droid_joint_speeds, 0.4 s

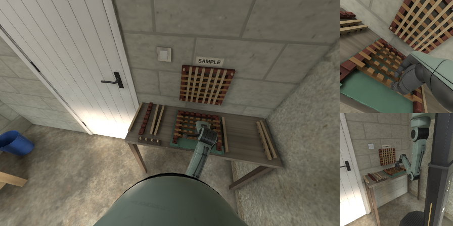R joints 26 4 120 10 -84 -13, 552 -170 71, 8 -2 -100, 98 -18 8, 8, tips 19 37 149, 21 76 150, 8 52 89, -13 49 79. Torso joints 619. Base. Head 1 49. Camera 108 2 796, 66 1 -76, 2 -100 0

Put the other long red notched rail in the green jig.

[-0.22, 0.17, -0.08, 0.26, -0.19, -0.32, 0.83, 0.000, -0.013, 0.000, -0.002, 0.013, 0.002, 0.000, 0.000, 0.000, 0.000, 0.000, 0.000, 0.000, 0.000, 0.000, 0.000, 0.00, 0.00]
